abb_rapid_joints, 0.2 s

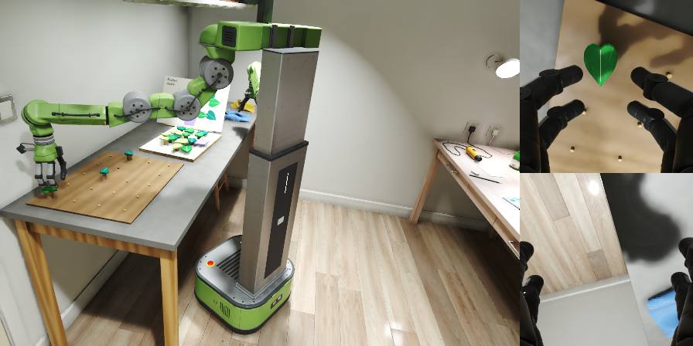R joints 35 -19 83 52 112 158 63, 410 -428 136, 0 0 -100, 97 24 0, 126, tips 18 -74 147, 18 74 147, -18 74 147, -18 -74 147. L joints 60 42 34 17 142 114 -142, 373 708 78, -1 -1 -100, 72 -69 0, 43, tips 18 29 147, 18 -29 147, -18 -30 147, -18 30 147. Torso joints 699. Base. Camera -820 1069 714, 53 -72 -45, -77 -63 10
T_ROB_R: MoveAbsJ [35.5,-18.8,82.8,52.3,111.9,157.7,62.5], vmax, fine, tool0;
T_ROB_R: g_MoveTo 126.1;
T_ROB_R: Set_thumb [18.4,-73.8,146.7];
T_ROB_R: Set_index [18.4,73.7,146.7];
T_ROB_R: Set_middle [-18.4,73.7,146.7];
T_ROB_R: Set_ring [-18.4,-73.7,146.7];
T_ROB_L: MoveAbsJ [60.2,41.6,34.3,16.8,142.3,114.4,-141.8], vmax, fine, tool0;
T_ROB_L: g_MoveTo 42.7;
T_ROB_L: Set_thumb [18.4,29.4,146.9];
T_ROB_L: Set_index [18.4,-29.3,146.9];
T_ROB_L: Set_middle [-18.4,-29.6,146.6];
T_ROB_L: Set_ring [-18.4,29.6,146.6];
Set_torso [699.0];
Set_base [0.0,0.0,0.0];

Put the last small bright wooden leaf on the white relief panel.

T_ROB_R: MoveAbsJ [35.5,-18.7,82.7,52.3,111.9,157.7,62.5], vmax, fine, tool0;
T_ROB_L: MoveAbsJ [60.8,45.1,29.3,16.6,144.0,111.0,-140.0], vmax, fine, tool0;
T_ROB_L: g_MoveTo 41.5;
T_ROB_L: Set_thumb [18.3,28.8,146.9];
T_ROB_L: Set_index [18.4,-28.6,146.9];
T_ROB_L: Set_middle [-18.4,-28.6,146.6];
T_ROB_L: Set_ring [-18.4,29.4,146.7];
